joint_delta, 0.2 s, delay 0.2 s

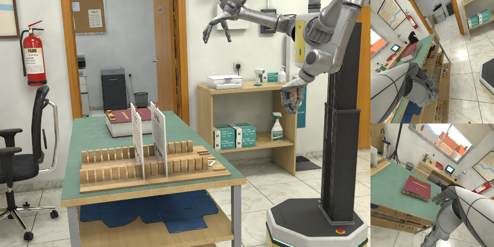R joints 102 32 -61 95 -111 99 -99, 556 76 1284, 0 0 -100, 100 0 0, 104, tips 9 -10 133, 25 112 135, 7 113 135, -11 113 131. L joints 23 125 -95 122 27 28 31, 274 567 1006, -1 0 -100, -78 63 0, 0, tips 18 -44 134, 26 -55 135, 7 -54 135, -11 -45 65. Torso joints 825. Base. Camera 632 2170 1333, 5 -97 -23, -100 -4 -3

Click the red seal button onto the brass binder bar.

R499500500498500499498500 L499499503499498499504500t500497499i499502499m500501499r500500500 B478503500
